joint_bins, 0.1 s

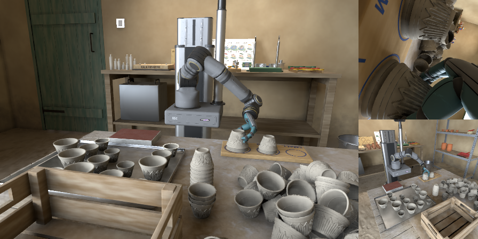R joints -16 63 54 109 58 -94 -110, 414 279 65, 52 -67 -53, 80 60 2, 65, tips 12 -2 104, 17 77 107, 4 73 106. Torso joints 243. Base. Camera 1384 247 379, -95 -21 -25, -22 98 0

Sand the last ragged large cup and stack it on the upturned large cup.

131 125 135 129 133 125 125 210 128 127 129 128 128 128 128 129 128 128 128 128 128
